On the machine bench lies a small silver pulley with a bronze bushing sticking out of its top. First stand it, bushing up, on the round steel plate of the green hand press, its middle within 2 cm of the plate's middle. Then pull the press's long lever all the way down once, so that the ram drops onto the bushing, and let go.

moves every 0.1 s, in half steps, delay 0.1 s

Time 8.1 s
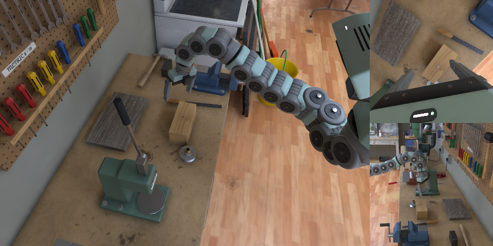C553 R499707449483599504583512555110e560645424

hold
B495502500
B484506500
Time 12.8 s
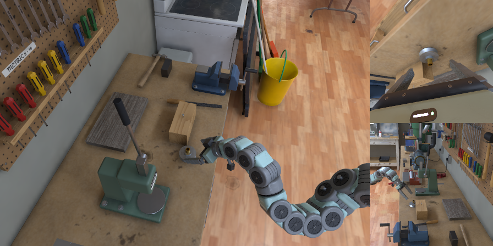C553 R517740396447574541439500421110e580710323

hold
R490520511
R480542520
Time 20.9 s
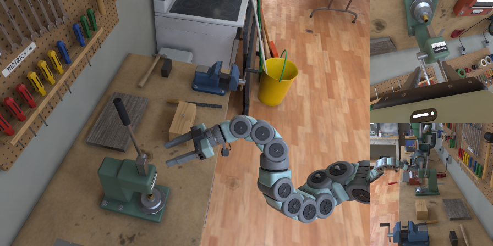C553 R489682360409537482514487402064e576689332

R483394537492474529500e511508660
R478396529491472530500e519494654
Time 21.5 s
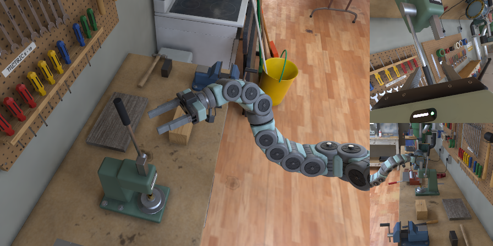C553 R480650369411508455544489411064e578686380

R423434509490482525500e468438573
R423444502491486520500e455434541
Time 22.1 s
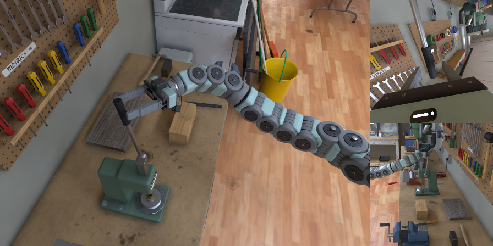C553 R458635367419489442558493419064e567667396

R473498484
R490498495500502500460
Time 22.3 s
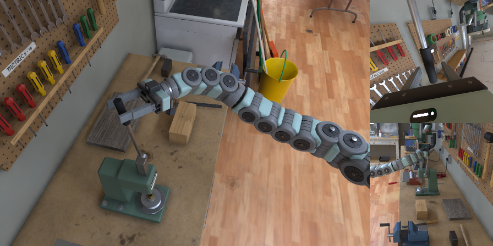C553 R454635364419489443558493419057e564665394

R497500499500502500460
R500500500500500500460
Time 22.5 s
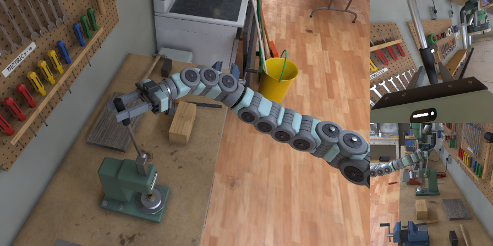C553 R454635364419489443558493419039e563664393

R501500502500500500465
hold
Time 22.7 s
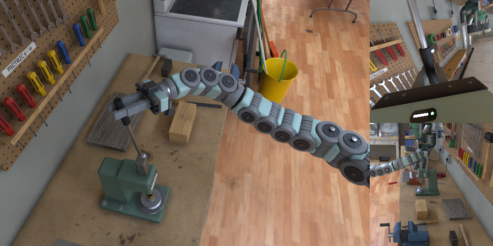C553 R454634364419489443558493419024e563664393

hold
R519502492509500499500
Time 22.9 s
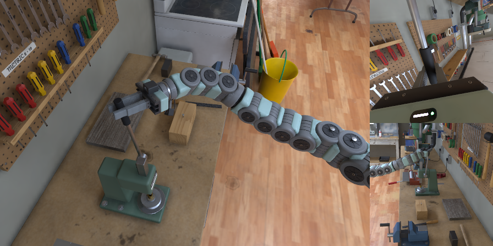C553 R454634364419489443558493419023e563664393

R542504487519502497500
R567508478531502497500e549502506
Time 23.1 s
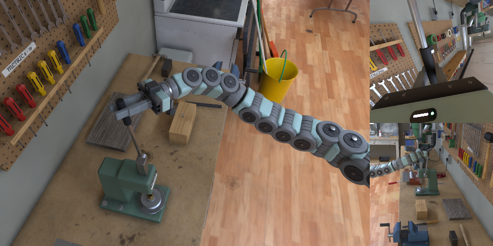C553 R456634363418491443557495418024e564665393

R584512475537498498500e555502500
R592520469539494498500
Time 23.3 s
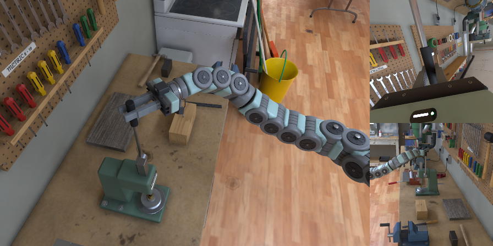C553 R464635362417498445555504417023e570666393

R592526469540492500500
R591532467541490504500
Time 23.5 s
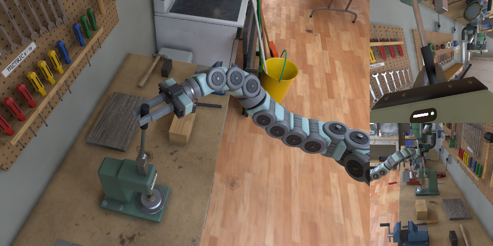C553 R473637359417505445555515418024e575668391

R589538468541488509500
R585542469539488513500
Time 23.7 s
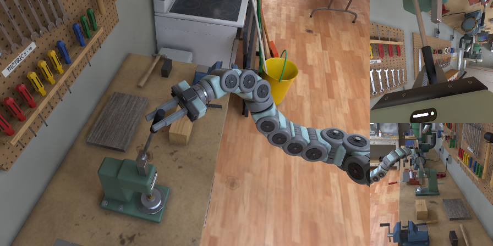C553 R483640357417510445556527422024e578672387

R579548471539490516500
R575552473537490521500
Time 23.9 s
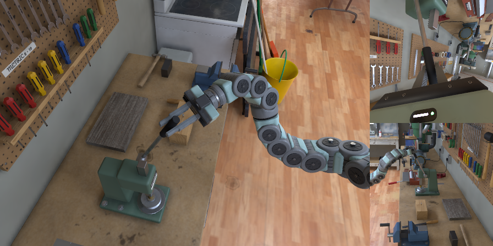C553 R492644354418512444555540427024e579679381

R571556473534490523500
R561556477530492524500
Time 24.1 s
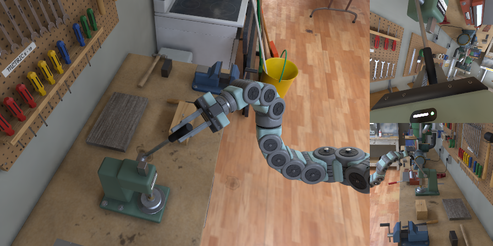C553 R500649352418511444553551433024e580686374

R551554479524496525500
R540548481518496524500e529588508
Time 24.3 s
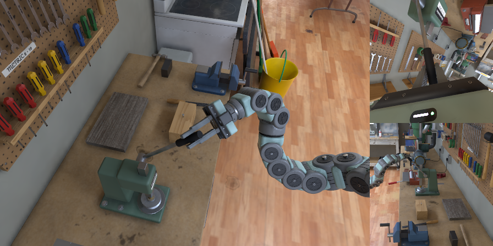C553 R506655351417508444548561437024e582693369

R532544484516498521500e535586525
R526542485513498520500e535574513
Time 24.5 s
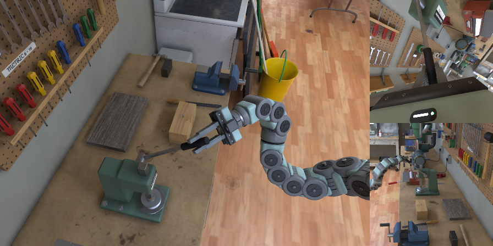C553 R510659350417503444543567440024e585702368

R531548485511498521500e541576497
R531552485511500521500e546578494
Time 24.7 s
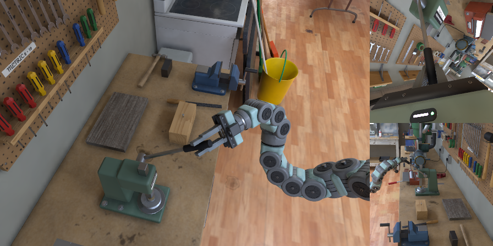C553 R513661349418499443539572442024e588709370

R529552486511500521500e548574493
R526554485511500521500e544570483
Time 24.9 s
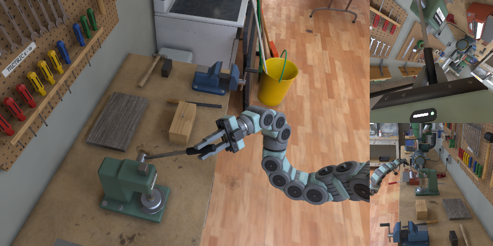C553 R516665348418494443533575443024e592717370

R525556486510500520500
R523556488510500520500
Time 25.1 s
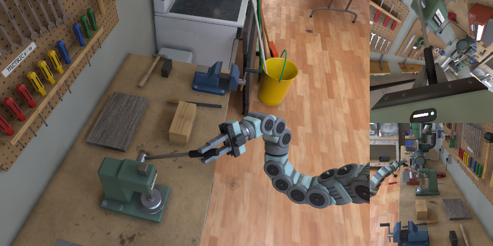C553 R518669347419489443527579445024e597723369

R521558489510500520500
R518558488510500520500
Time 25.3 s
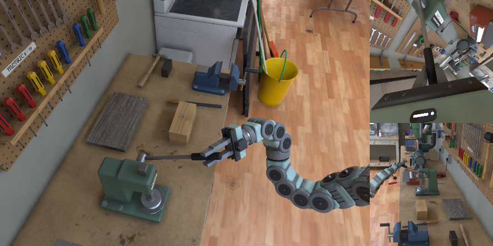C553 R520673347419484443522582447024e600729366

R517560489510502520500
R515560490510502520500
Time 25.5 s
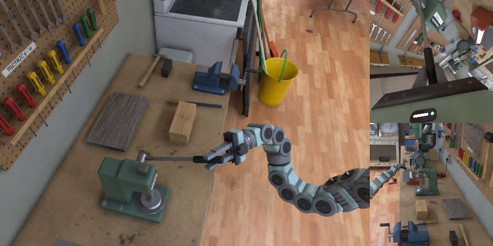C553 R522678346421480442516584449024e603734363

R512558490510502520500
R509554492509502518500
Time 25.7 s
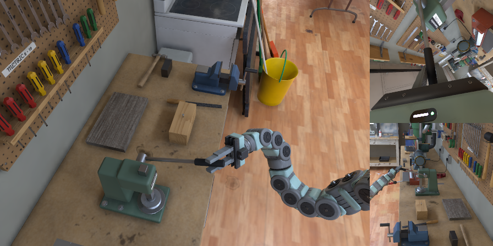C553 R524682346422475442510586450024e606739360

R506548491509502513500
R503544493508502512500
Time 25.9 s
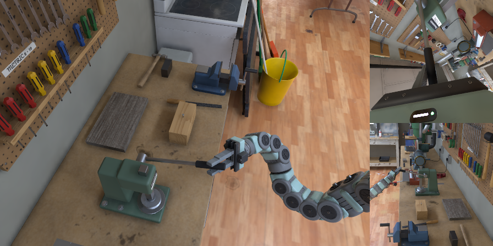C553 R525686345424472442505587452024e608742357

R503540493507502510500
R501536494505502508500
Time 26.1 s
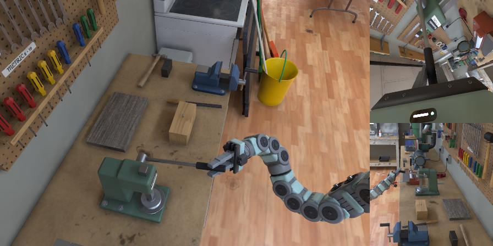C553 R526688345425470441501588453024e609744356

R498534494504502507500
R498528494505502504500
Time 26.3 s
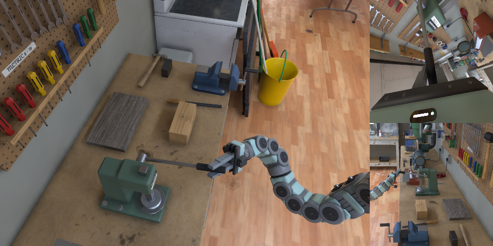C553 R526690345426468441499589453024e610746355

hold
hold
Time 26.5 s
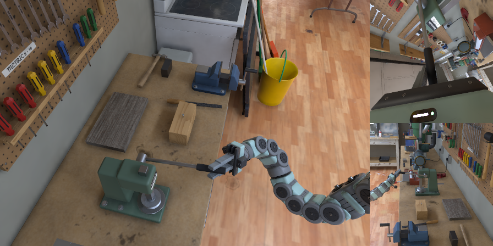C553 R526691345426468441498589454024e610746354

R497508495504502502540
R498496497504502502540
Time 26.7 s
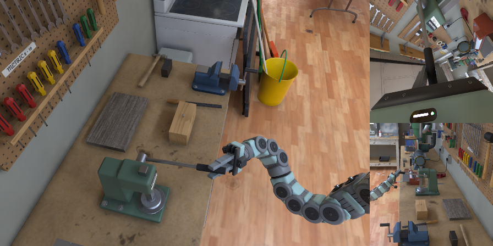C553 R526691345426468441498589454024e610746354

R504492514504502502540
R515492533502502503540
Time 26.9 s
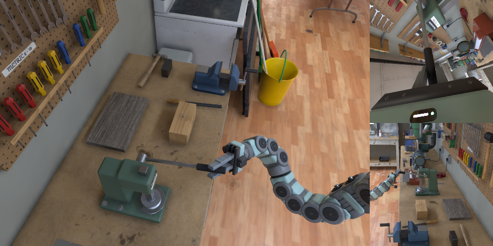C553 R526690345426468441499589454029e609746355

R527494556501502502537
R533492569
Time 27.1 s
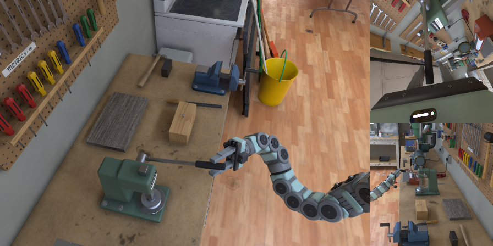C553 R528689350426468441498589455047e610745357

R534490575
R532488572
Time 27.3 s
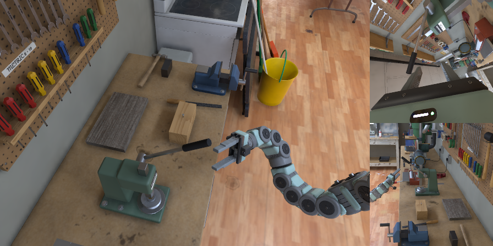C553 R532688358426468441497589455065e611744363

R525490557
R516494540
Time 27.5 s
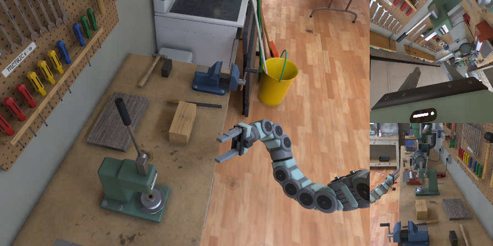C553 R535686365426468441497589455070e613743370

R509498518
hold
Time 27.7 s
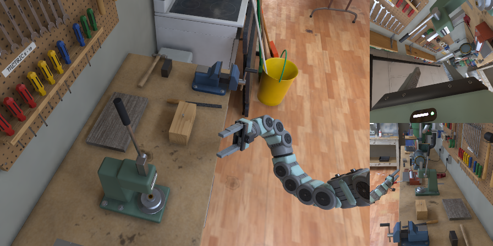C553 R536686369426468441497589455070e614742374

hold
hold
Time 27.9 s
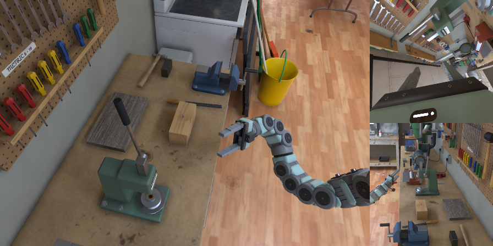C553 R537686369426468441497589455070e614742374

hold
hold
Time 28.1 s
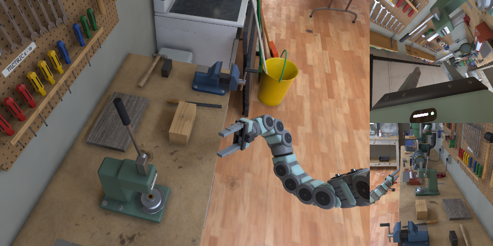C553 R536686369426468441497589455070e614742374

hold
hold
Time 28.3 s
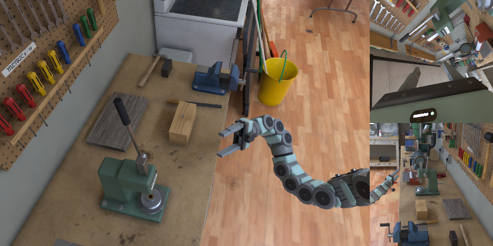C553 R536686369426468441497589455070e614742374

hold
hold
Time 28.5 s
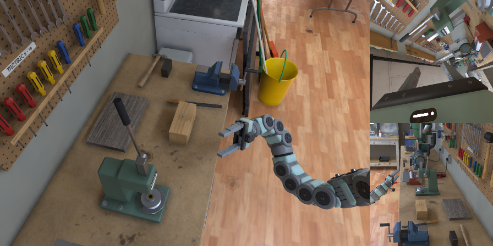C553 R536686369426468441497589455070e614742374

done
